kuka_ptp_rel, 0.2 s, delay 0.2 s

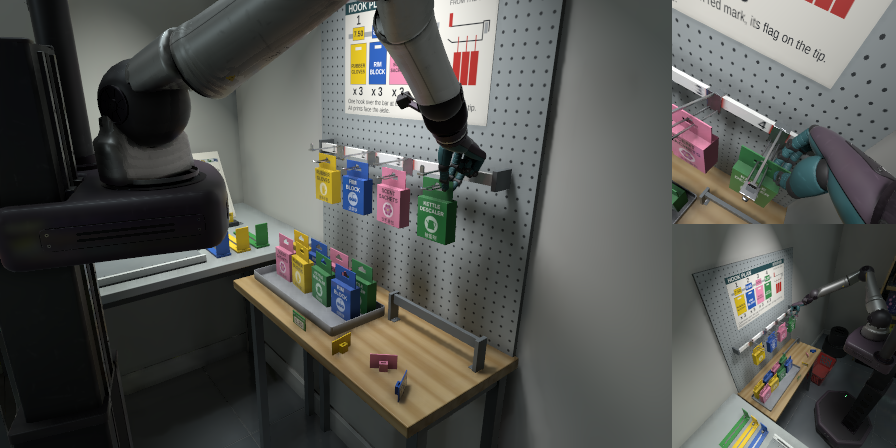R joints 43 64 64 97 100 -19 -139, 632 103 395, 3 28 -96, 94 31 12, 1, tips 15 38 125, 24 55 125, 7 53 126, -10 43 56, -22 42 51. Torso joints 912. Base. Camera 84 -668 606, 34 89 -31, 93 -35 0

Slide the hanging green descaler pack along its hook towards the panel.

PTP_REL {A1 0.00, A2 0.11, A3 -0.01, A4 -0.07, A5 0.04, A6 -0.01, A7 -0.15}
GRIP(5.9)
SET_middle({middle_x -0.2, middle_y 2.1, middle_z 0.5})
SET_ring({ring_x 0.3, ring_y -0.4, ring_z 1.8})
